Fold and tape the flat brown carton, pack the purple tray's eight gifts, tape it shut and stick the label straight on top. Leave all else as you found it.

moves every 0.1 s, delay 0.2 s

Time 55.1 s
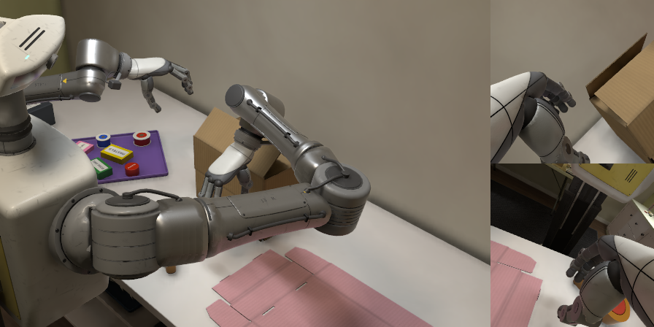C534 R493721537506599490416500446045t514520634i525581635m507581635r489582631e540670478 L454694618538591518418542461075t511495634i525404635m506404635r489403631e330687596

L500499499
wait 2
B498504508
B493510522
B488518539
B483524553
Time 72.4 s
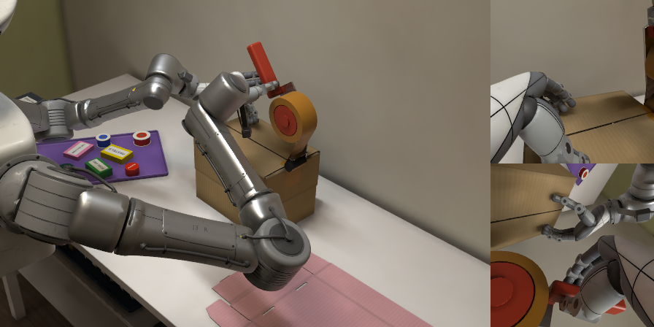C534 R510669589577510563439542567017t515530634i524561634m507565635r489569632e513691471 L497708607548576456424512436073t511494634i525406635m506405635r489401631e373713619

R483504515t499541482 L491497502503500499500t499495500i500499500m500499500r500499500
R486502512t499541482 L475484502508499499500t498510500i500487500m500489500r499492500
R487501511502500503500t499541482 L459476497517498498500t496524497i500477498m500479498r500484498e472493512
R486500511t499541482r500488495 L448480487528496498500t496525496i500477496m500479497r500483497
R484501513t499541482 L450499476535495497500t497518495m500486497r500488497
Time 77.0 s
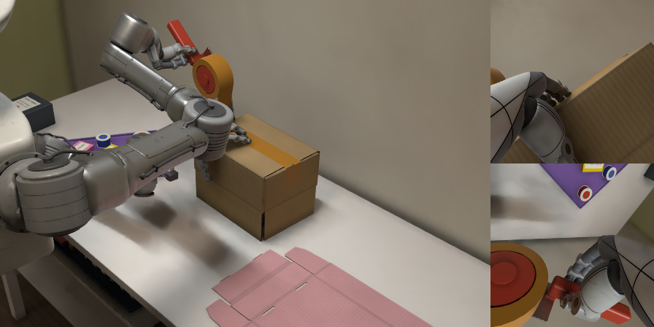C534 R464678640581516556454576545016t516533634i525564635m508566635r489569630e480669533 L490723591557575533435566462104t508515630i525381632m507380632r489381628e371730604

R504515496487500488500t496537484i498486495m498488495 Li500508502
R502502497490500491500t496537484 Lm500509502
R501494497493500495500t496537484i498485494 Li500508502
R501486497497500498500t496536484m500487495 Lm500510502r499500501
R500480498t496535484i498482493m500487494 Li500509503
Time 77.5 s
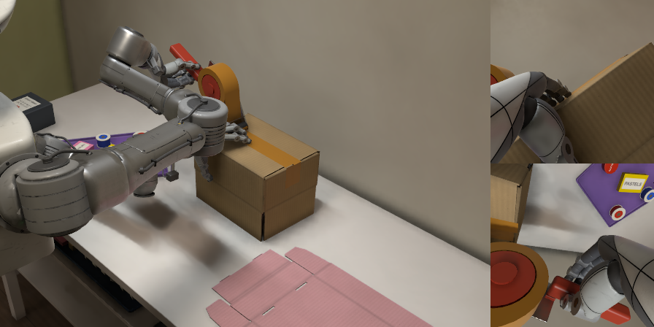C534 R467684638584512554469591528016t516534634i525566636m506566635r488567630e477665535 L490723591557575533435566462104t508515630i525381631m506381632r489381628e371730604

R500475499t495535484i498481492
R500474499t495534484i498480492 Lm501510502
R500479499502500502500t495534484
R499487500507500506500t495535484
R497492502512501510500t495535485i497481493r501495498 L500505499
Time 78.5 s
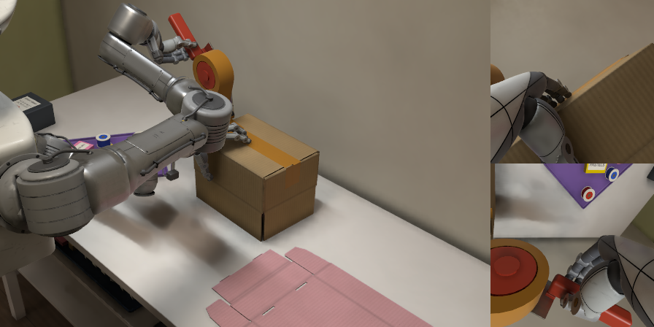C534 R464665641581516557452574547016t516534633i526566636m506566635r489566629e479662534 L490720591556576533434565462104t509511632i525384632m507383632r489388631e372729604

R513455481505500504500t494535484 L445478503500501500500i500497499r500510500e459495518
R520459473506500505500t494535484i496482493r500494498e527486480 L444480510500502500500r500510500e451492520
R529468466507500506500t494535484e534493471 L452484523501504499500t500499500i500499499r500510500e442483525
R537475460508500507500t494535485r500493498 L459488538502507498500t500498500r500511500e429472528
R540484457507501507500t494535484i498480492r500494498 L464490549502509497500t501495500r500511500e421463526
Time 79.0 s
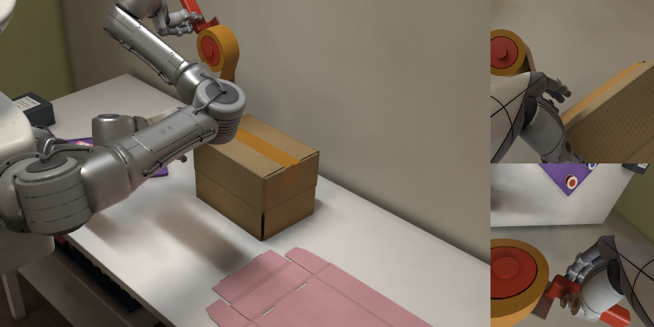C534 R472646631579518559446564554016t516534633i524566635m506566635r489566630e489655526 L466711597558576531434565464104t510502634i525380631m507381632r489403631e352725614

R540490456507501506500t494535484 L465490553502509496500t501492500i500498499r500505500e423458518
R537494456507501505500t494535484r500494498 L466490553502509496500t502490500r500504500e429458510
R536496457506500505500t494535484 L466490553502509496500t502489500e437463501
R527497468504500504500t494535484i497481492 L475492539502506496500t501494500r500495501e458476497
R514499484t494535484 L488496518501503498500t500491500i499507503m500505502r500474500e483491497
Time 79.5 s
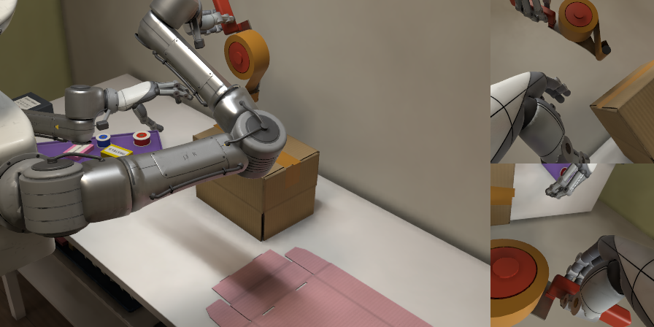C534 R492641610577519561439549562016t516534633i525566635m506566635r488566630e506663505 L449706624567571523433570477095t512491634i525379629m507381632r489413631e313704622

R503500496500501500500t494535484 Lt500499500i500501501m500502501r500502500e499501499
Rt493535484 Lt501497500i500503502m500504502r500507499
R499499499t493535484 Li500504503m500506502r500507499
Rt493535484 Li500508505m500509502r500500499
Rt493535484 Li500510504m500511501r500502500
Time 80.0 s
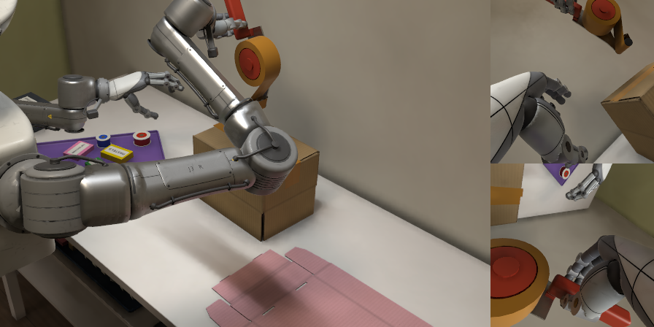C534 R495641606577519561438547563016t516534633i525566635m506566635r488566630e508665501 L446705629568570521433572480085t513485634i525382632m507386634r489410632e308701621

R499498497t493535484 L501498497i500511502m500510500r500505500
Rt493535484 L501499497i500510500m500510500r500505500
Rt493535484 Li500509500m500510500
Rt493535484 Li500509500m500511500
Rt493535484 Li500510500m500511500
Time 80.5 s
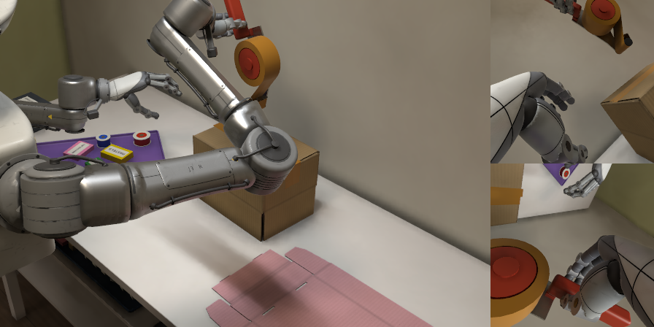C534 R495641606577519561438547563016t516534633i525566635m506566635r488566630e508665501 L446705629568570521433572480067t513484634i525399635m507403635r489413631e309702621

Rt493535484 Li500511500m500505500
Rt492535484 Li500509500m500504500
Rt492535484 Lt501486498m500504499
R497500501t492535484 L501499495500499500500t501479497i499506500m500506499
R481507520498498501500t492535484 L510502479499497501500t499494500i500496500m500496500r500492500
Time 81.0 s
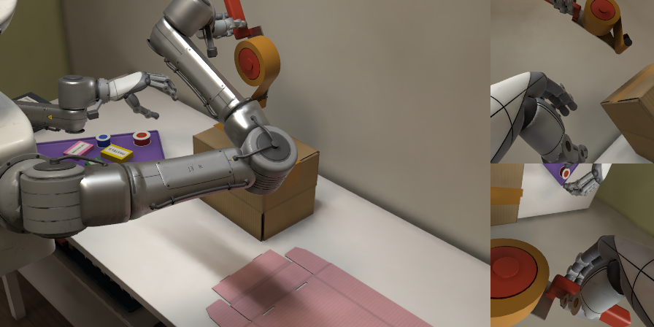C534 R495641606577519561438547563016t516534633i525566635m506566635r488566630e508665501 L446705628568570521433572480052t513482634i525413636m506414635r489413631e309702621

R464515541497497501500t492535484 L521505461499494502500t495525501i500479499m500478500r500481500
R456521550493498497500t492535484 L526507452499493503500t493541499i501468496m500468498r500477499e553529501
R457526547489499492500t492535484 L526506451499492504500t495534497i500474496m500474497r500481498e560530498
R461529540488499490500t492535484 L526506450498493504500t497522496i500487497r500485497e565532491
R467531532489499490500t492535484 L527506450498493504500m500495499e567534483
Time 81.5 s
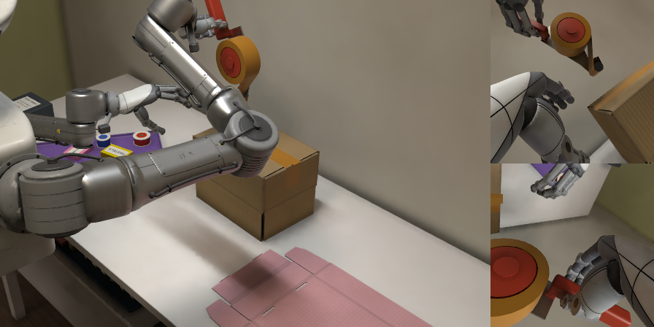C534 R479650626576523561438555557016t516534633i525566635m506566635r488566630e497662518 L456708611563573527433569471103t510505633i525386633m507387633r489390631e328714621

R476531522492499492500t492535484 L529508452499494503500e566530477
R485527513494500494500t492535484 L532510457499495503500e560524474
R493517505496500496500t492535484 L537515465e551518475
Rt492535484 L540517475500499501500e541511480
R498499498t492535484i498480492 L541515494e530501491
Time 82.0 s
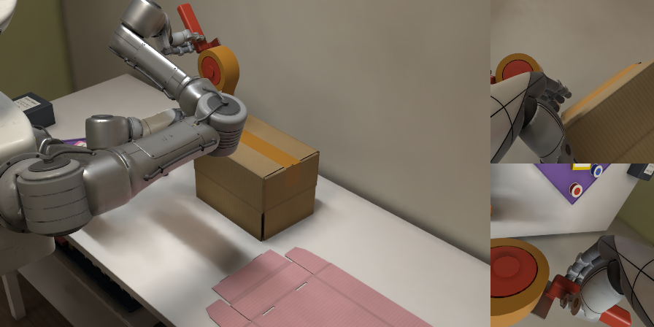C534 R469665637579521558446569548016t516534633i525566635m506566635r488566630e485662529 L472714589557576531433564463104t508515630i525382632m507382632r489381629e361728609

Rt492535484 L538510511e521494500
Rt492535484 L526508516e511494504
Rt492535484i496482493 L513509511
Rt492535484 L505510505
R499499498500500500500t492535484 L501510501
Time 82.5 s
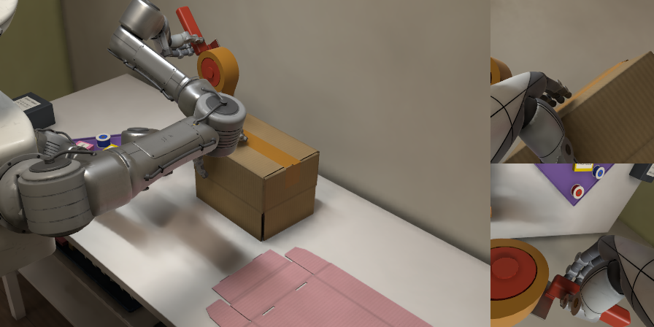C534 R468665637578521558446569548016t516534633i526566635m506566635r488566630e485662530 L488721591556577531433564463104t508516630i525382632m507382632r489381629e371728606

R499509499505500504500t492534484i498480492m500487494 L499506499
R499517500509500507500t492534485
R501516499508500507500t492535484 Li500503501m500503501
R501509499506500505500t492535484i497482493 Li500504501m500504501
R499504499510500509500t493537484i497485494m499488495
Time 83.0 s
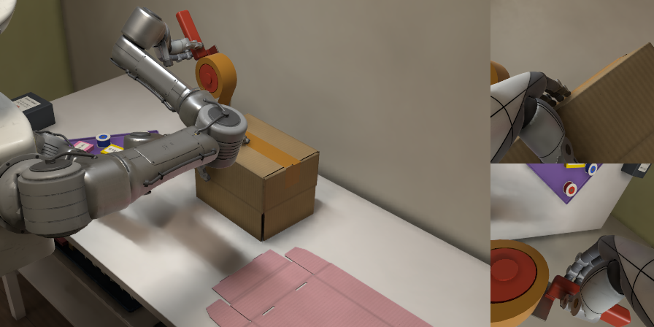C534 R468670638577522560441559554016t516532634i526563635m507566635r489568631e486670527 L489723591557576531434565463104t508516630i525380631m506379632r489381629e370729606

R499502499515500513500t493538484i497487495r500492497 Li500504502m500505502
R498502501512500511500t493538484 Li500505502
R496502504506500506500t493539483i497490496 Lm500506502
R493502508t493539483 Li501505502
R492502508500499501500t493539483 Li501505502m501506501
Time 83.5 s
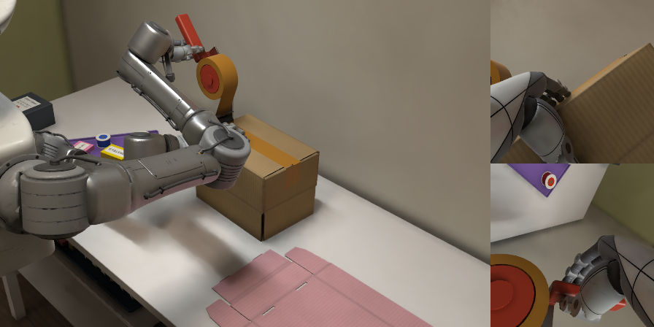C534 R467671639574522564434543562017t515530634i526561634m508566636r490572632e486679525 L489723591557576532434565463104t508516630i524381631m506380632r489381629e370729606

R495501504495500497500t493539483 Li501506502
R500500499491500493500t493539483 Lm500507501
R504497495487500489500t493539483
R506494493486500488500t493535485i497481492 Li500506502
R503492493490500491500t492533486i497477491m499486494
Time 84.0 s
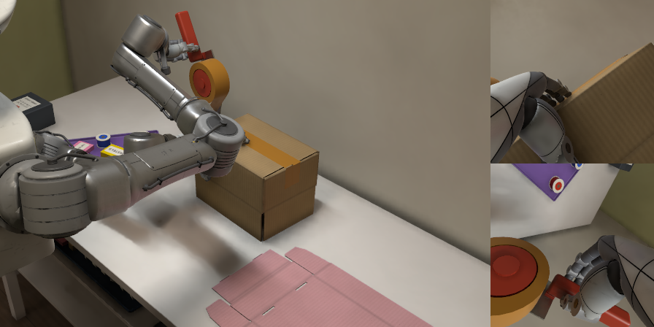C534 R466671640577521560441561553016t516535633i525567636m507566635r489566630e484671529 L489723591557575532434566463104t508515630i525382632m507381632r489381629e370729606

Rt492533485i497478491 Lm500506502
Rt492533485
Rt492534485
R500499499499501499500t492534485
R494504505496502497500t492534485 L500504499m499507502
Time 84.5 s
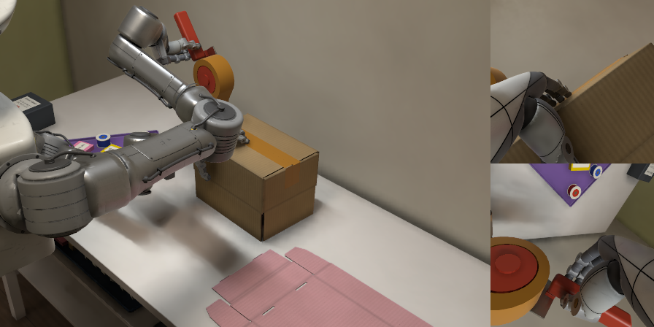C534 R466670639578521559444566550016t516534633i525567635m506566635r489565630e484666530 L489723591557575532434566463104t508515630i525382632m507381632r489381629e370729606

R489510511494503495500t492534485r500495499 L500505500i499506502
R492519506494502495500t492534485
R500525498495500495500t492534485m500486493
R507528491491500492500t492534485r501494498
R508526490486500488500t492534485
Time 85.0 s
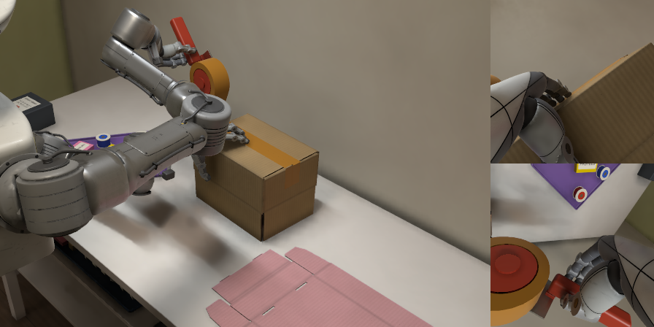C534 R464677642581521555450573546016t516534633i526567636m506565635r489565630e479667534 L489723591558575532434566464104t508515630i525382632m507381632r489381629e370729605

R507521491483501486500t492534485m500488495 Lm500508501
R510517493483501487500t505540483m500492497r499500501
R512510494486501491500t505542482 Li499506502
R513503493490502495500t506543482r499500501
R512495493t506543482r500498500
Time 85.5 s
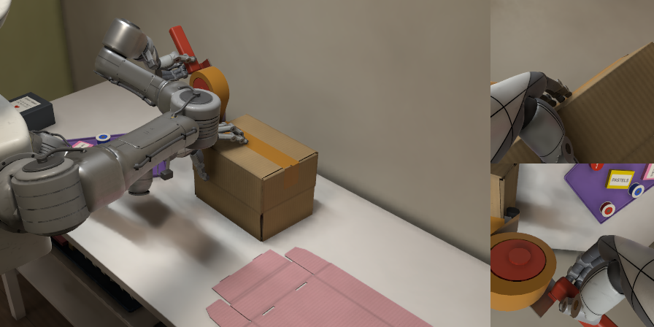C534 R463682641584514553467590529018t515528634i523565635m506560633r488561630e474662537 L488723591558575532434566464104t508515630i526382632m508382632r489381629e370729606

R510487494t505543482i499479491
R509481494t505542482r500498500 Li498507503m498508502
R505477495497500499500t504538483i499474490m499490495r500498500
R500481497501500502500t504535484m499487494
R498488500507500505500t504535484r500498499 L499504499i501508502
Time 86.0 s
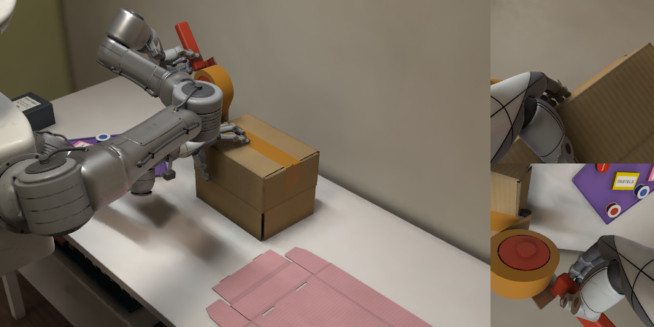C534 R467675639584517551465590528018t516535634i523573636m506565635r488558630e475658537 L489723591558575532434566464104t508516630i523381632m505381632r489381629e370729605

R496491503511500509500t504535485r500497499 Lm501508502
R494487506513500511500t504535484i498471488 L500503500t500498501i501507502m501504501r500503501
R493477506510500508500t504535484i497473489 L500494500t501494503i501502501m501501501r500507503
R495466503506500504500t504536484r501494498 L495484499t501491503i501500500m501500500r500510503
R501458495504500503500t504536484 L474478499t502489503r500511502e489492512
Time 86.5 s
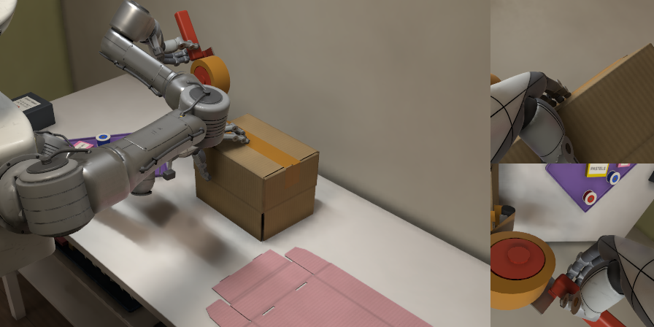C534 R465669642581521554451576544017t516534634i525569636m506564634r488560631e478660535 L489722591557576532434565463104t508514631i524383632m506382633r489384630e370729606

R508454486505500503500t504536484 L452477500500501501500t502489501r500511500e468493516
R516456477506500504500t504536484r500496498 L444479507500502500500t501494500r500510500e454491519
R524461470506500505500t504536484e530491477 L447482515500503499500t500498500r500510500e446487521
R532471463507500506500t503536484e538499468 L455486530501505498500t500499500r500511500e435476525
R537478458508500507500t503536484r500495498e540508462 L462489544502507497500t501495500r500511500e426466525
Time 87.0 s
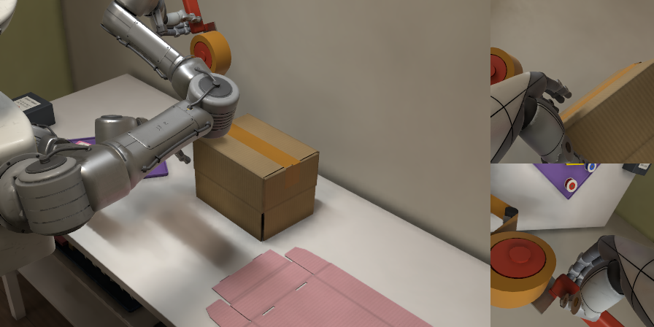C534 R471646633579522557445565552017t516534634i523569636m506564634r489559631e486653530 L465711596559576529433565465103t510501634i525382632m507382632r489403632e353725614

R539487455508500507500t503536484e538516459 L466490552502508497500t501491500r500505500e423458521
R538492455507501506500t503536484 L467490554502509496500t502490500r500504500e426456513
R536495456507501506500t503536484 L467490554502509496500t502490500r500503500
R532496460506501505500t503536484 L469492551502508496500t500497500i500503501m500502501r500478500
R521497474504500503500t503536484 L481494532502505497500t500486499i500511504m500508502r500478500
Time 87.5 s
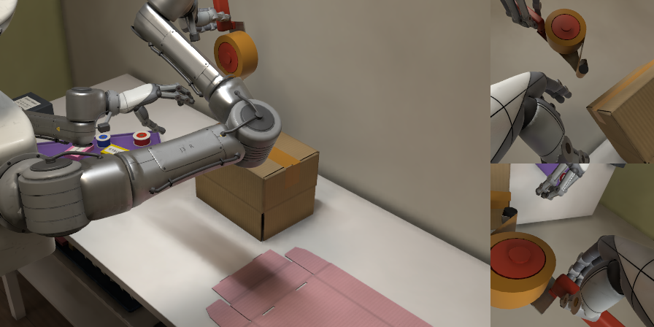C534 R489641613576523560438551560017t516534634i523569636m506564634r489559631e504660508 L450706621566572522432570477092t512490634i525382632m507382632r489412631e315704623

R508499489501500501500t503536484 L493498511t500498500i500502502m500503502r500504499
Rt503536484 Lt500497500i500502502m500504502r500509499
Rt503536484 L500500499500500500500i500503501m500505501r500508499
Rt503536484 Li500509501m500509501r500502500
Rt503536484 Li500511500m500511500r500505500
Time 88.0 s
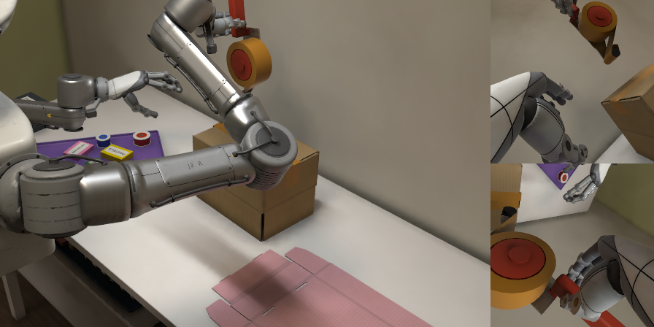C534 R494641607576523561436547561017t516534634i523569636m506564634r489559631e508663502 L445705630569570520433572481078t513484634i525390636m507390635r489404631e307700621

Rt503536484 Li500510500m500511500
Rt503536484 Li500510500m500511500r500505500
Rt503536484r500494498 L500499498i500510500m500511500r500505500
Rt503536484 Li500511500m500511500
Rt503536484 Lt500494499i500502500m500502500r500498500
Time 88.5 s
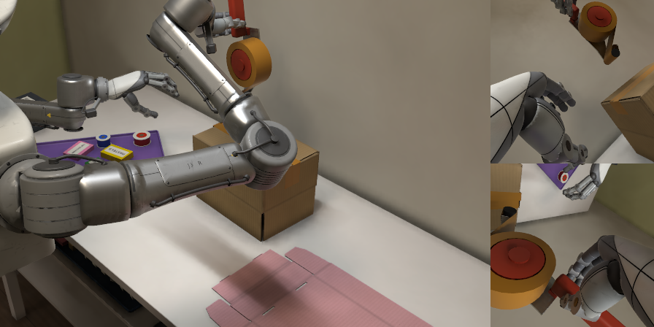C534 R494641607576523561436547561017t516534634i523569636m506564634r489559631e508663502 L445705630569570520433572481062t513484634i525406636m507406635r489411632e307700621

Rt503536484r500496498 Lt502478496i499510499m500505499r500499500
R500498498t502536484 Lt500501500i500502500m500502500r500501500
R512499491t502533486i499476491m500488495 L507498500490497504500t499502500i500503500
R530501479t501531487i499477491m500489495r500495498 L517497503474493510500t498513502m500502501
R545507469t501529488i498478492 L524496505464491514500
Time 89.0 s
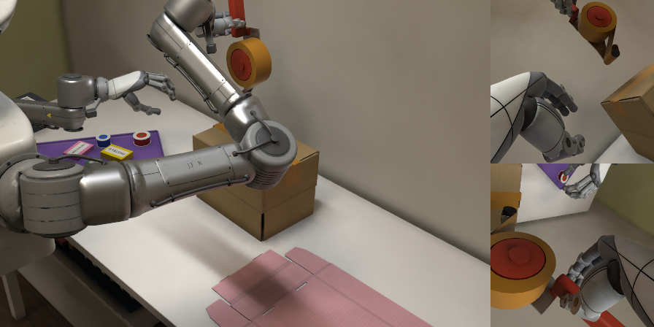C534 R495641606576523561436547561017t516534634i524569636m506564634r489559631e509663500 L446705630567572517432569476048t514478633i525414635m507413635r489413632e309698623

R550514465t501529489i497480493m500490496 L526497505462490515500
R549519465t501529489 L524497506461490516500
R547523466t501528490m500491496r500496498 L523497507461490516500
R546527467502505504500t501528490i499481493 L522498508461490516500
R545531468504512510500t501528490e499534467 L523500506461490515500
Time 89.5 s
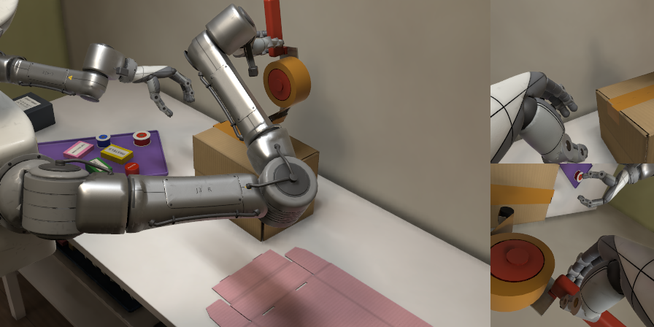C534 R520649590576523561436547561017t516532634i524568636m507564634r488559631e517671476 L459705632547584471428517433053t513484634i525414635m506414636r489414632e328676637

R545534469506517515500t501528490e495537473 L523501506461489515500
R544536469506518516500t501528490i497482494m499492497 L522504505461490516500
R543537469506518516500t501529490i497483494 L519508504461490516500
R541543470506518516500t502531489i498485495m499495498r500498499 L515513502462490515500
R541550472506518517500t504534487m500498499r500502501 L512519502468491511500
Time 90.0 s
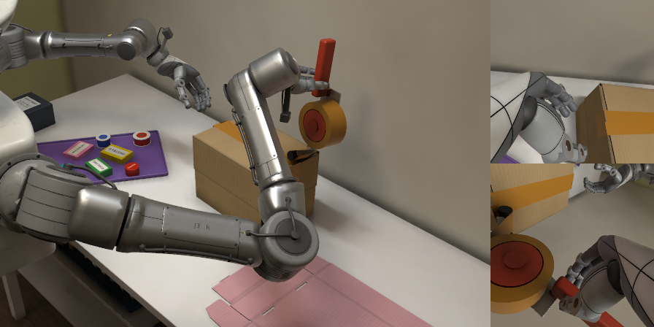C534 R544666573582537544446524581019t515528635i523565635m506560633r489555629e515687460 L470706633535556425446447434053t513484634i525414635m506414636r489414632e349670641

R540550473505518516500t504534488i501483494 L510521501478493505500
R536552475504517515500t504534488e485532491 L506520499496497494500
R532550475503517514500t504532489m500494497 L502517497517499481500
R529546475503517514500t503529489m500491495 L499513494530500473500
R528544475503517514500t503527490i500477493m500489494 L499511492534501471500
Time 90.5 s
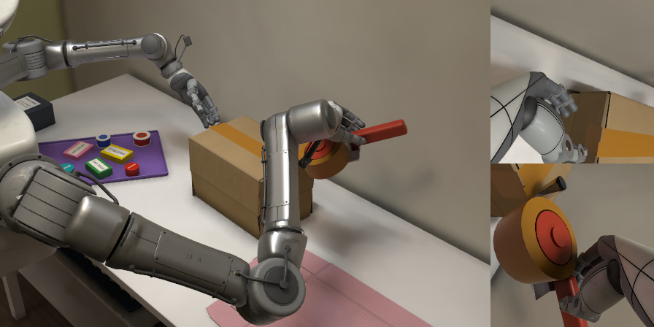C534 R565692558577559524472497596021t515532634i523573636m506565636r488558630e508704452 L476716634543537418450434444053t513484634i525414635m506414636r489414632e352680639

R529546476503517514500t502526491 L501513490534502471500
R530547478503517513500t502526491m499488494 L502514489533502470500
R528544479502517513500t502526491m499487493 L502515489532502469500
R523539481502517512500t502525491 L500515490532502470500
R520533482502518512500t502525491m498485492 L498512492525501477500
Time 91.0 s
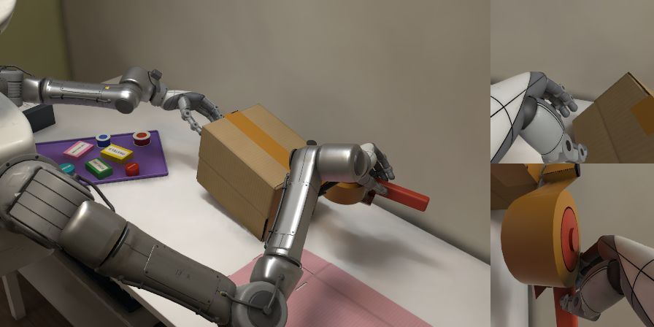C534 R580714545560579512507481598019t516533634i524570636m507567636r488558630e502713451 L477724631565552444431507428053t513484634i525414635m506414636r489414632e339703629

R519527484502518512500t503525491 L498506495
R517523486503518513500t503527490 L499500498503500496500
R514520487504518514500t504532488i498488495m500493497 L499498498
R512520488505518515500t504533488i499490497
R511520490506518515500t505534488m500495499
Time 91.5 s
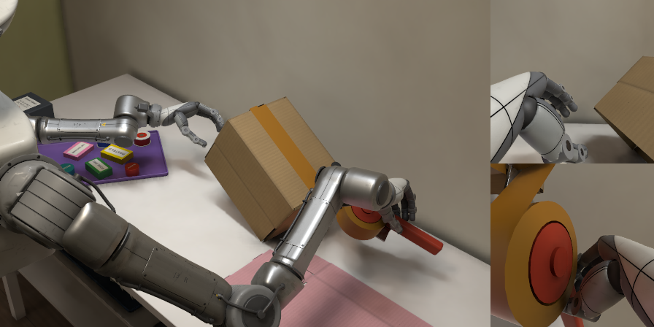C534 R589730535538592504542479588016t515528635i524562634m506560632r488558630e499717456 L477727630574549454435536433053t513484634i525414635m506414636r489414632e337718619

R510521491506518516500t505534488i499491497
R509521492506518516500t505533488i498490496
R507520494506518516500t505532488i498489496m500493497
R505520494506518516500t505531488i498487495
R503520496507518517500t505531488i498485494r500502501
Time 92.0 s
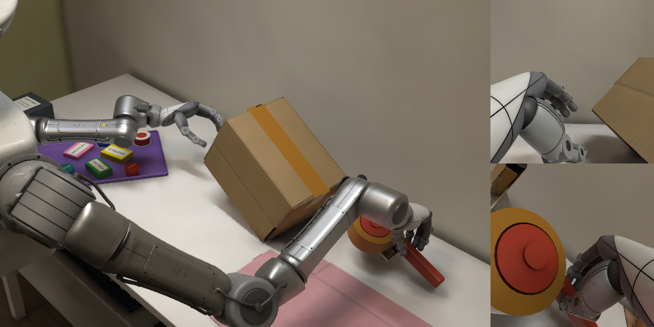C534 R594744530509599508575488565017t515531635i524565635m506563634r488557629e499716463 L477727630574549454435536433053t513484634i525414635m506414636r489414632e337718619

R503519496507517516500t504528490i498486495r500500501
R501517497506513513500t502515496i499493498m500496498r500500501
R500509499t500501500i501500500m500501500
Rt500501500r500499500
R499504499500500501500t500501500i500502500m500502501r500500499
